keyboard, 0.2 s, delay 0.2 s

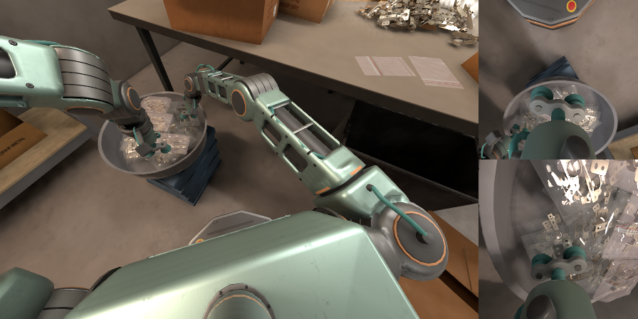R -241 566 550, -39 92 -1, -83 -36 -43, 0. L -249 415 260, 0 100 0, -96 0 -27, 40. Camera 1091, 0 88 48, 100 0 0

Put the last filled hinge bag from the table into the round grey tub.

R> f5
